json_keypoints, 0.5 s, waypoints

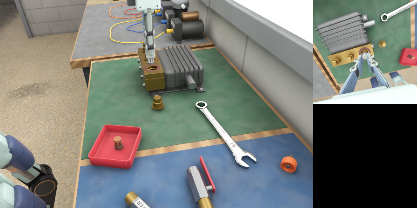R 517 -84 989, -1 0 -100, -39 -92 0, 16. Base. Camera 200 -681 1275, 39 71 -58, 86 -51 -6
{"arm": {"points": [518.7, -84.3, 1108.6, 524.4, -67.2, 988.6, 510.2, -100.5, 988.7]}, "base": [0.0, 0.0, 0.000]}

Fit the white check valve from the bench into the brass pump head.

{"arm": {"points": [521.2, -85.9, 1100.2, 526.7, -71.4, 980.2, 515.1, -99.5, 980.2]}, "base": [0.1, 0.0, 0.000]}
